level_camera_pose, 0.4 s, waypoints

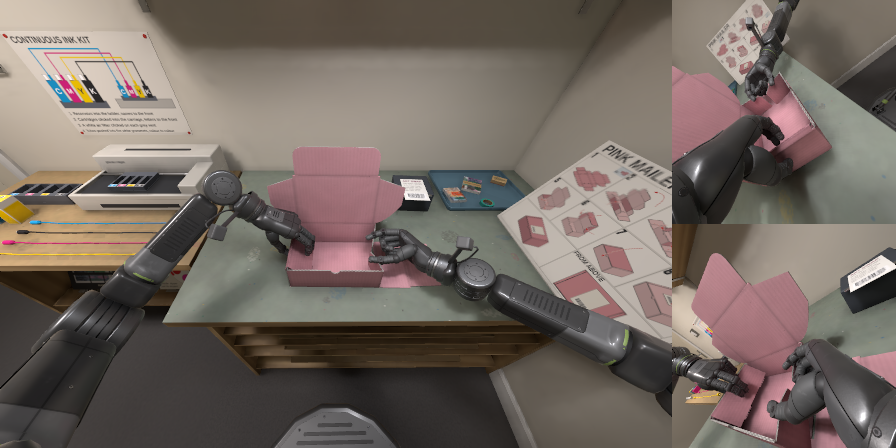R 92 433 356, -98 20 1, 1 0 100, 35, tips 15 12 124, 15 81 126, 6 44 74, -10 40 66, -21 39 59. L -114 454 357, 7 100 0, -100 7 1, 33, tips 15 -40 123, 18 -89 121, 4 -87 125, -10 -38 59, -21 -37 54. Base. Head -1 38. Camera 510, 0 70 71, 100 0 0
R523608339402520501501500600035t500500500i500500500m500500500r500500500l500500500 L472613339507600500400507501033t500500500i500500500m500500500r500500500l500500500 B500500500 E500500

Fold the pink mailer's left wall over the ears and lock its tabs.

R523612339402521501501501600042t485496498i495507499 L472613339507600500400507501017t503494497i500499500m499503501l501500500
